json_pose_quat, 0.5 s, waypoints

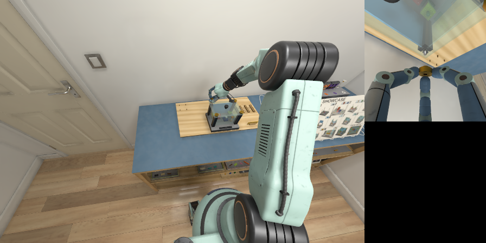R 636 -75 203, 39 32 -86, -25 94 23, 13, tips 0 -20 146, 16 11 146, -4 2 140. Base. Head -7 53. Camera 41 200 764, 60 -8 -80, -13 -99 0
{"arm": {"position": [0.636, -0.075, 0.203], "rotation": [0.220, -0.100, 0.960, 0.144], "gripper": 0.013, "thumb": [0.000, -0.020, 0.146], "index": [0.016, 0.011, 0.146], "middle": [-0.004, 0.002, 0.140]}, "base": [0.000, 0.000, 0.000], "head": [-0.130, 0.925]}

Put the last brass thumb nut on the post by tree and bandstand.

{"arm": {"position": [0.631, -0.079, 0.202], "rotation": [0.219, -0.101, 0.960, 0.141], "gripper": 0.004, "thumb": [0.000, -0.016, 0.144], "index": [0.014, 0.003, 0.144], "middle": [-0.010, 0.006, 0.144]}}
